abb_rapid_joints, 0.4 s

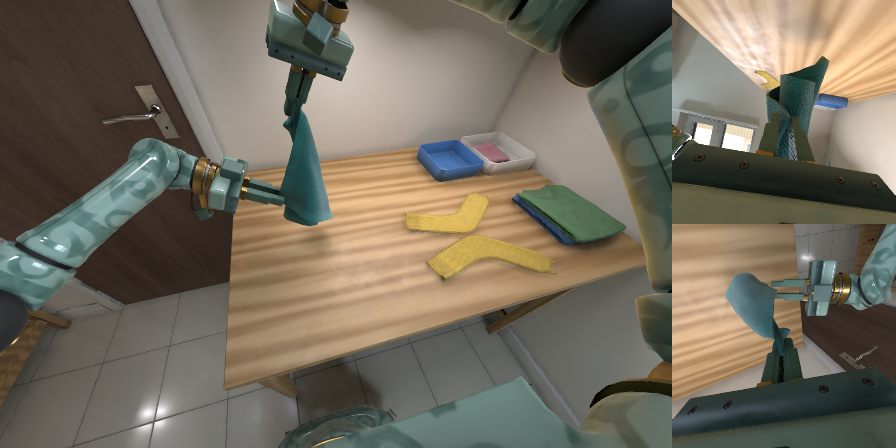R joints 125 23 -93 76 -94 92 -155, 588 -47 350, 19 36 -91, -7 93 36, 3. L joints 76 29 -62 78 143 -77 -45, 555 11 187, -15 -89 -43, 99 -16 1, 14. Torso joints 256. Base. Head -14 49. Camera 177 -19 508, 64 -16 -75, -25 -97 0
T_ROB_R: MoveAbsJ [125.4,22.9,-93.5,76.4,-93.8,91.8,-154.6], vmax, fine, tool0;
T_ROB_R: g_MoveTo 2.9;
T_ROB_L: MoveAbsJ [75.9,28.6,-62.4,78.2,143.4,-77.0,-44.7], vmax, fine, tool0;
T_ROB_L: g_MoveTo 14.5;
Set_torso [256.3];
Set_base [0.0,0.0,0.0];
Set_head [-14.4,48.7];

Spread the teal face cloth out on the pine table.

T_ROB_R: MoveAbsJ [125.4,22.9,-93.5,76.3,-93.8,91.9,-154.7], vmax, fine, tool0;
T_ROB_R: g_MoveTo 0.0;
T_ROB_L: MoveAbsJ [75.8,28.0,-62.5,78.1,142.7,-76.4,-44.7], vmax, fine, tool0;
